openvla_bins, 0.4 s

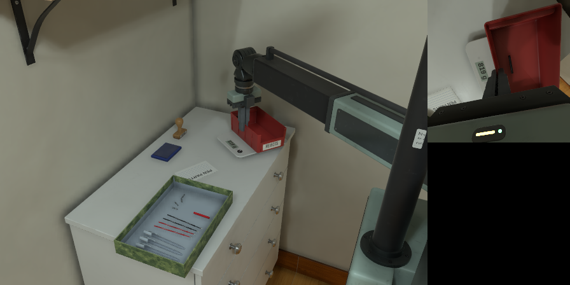R 107 -57 1458, 2 85 53, 89 -25 37, 3. Camera 1587, -1 -85 -52

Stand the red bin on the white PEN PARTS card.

128 113 118 127 128 129 0
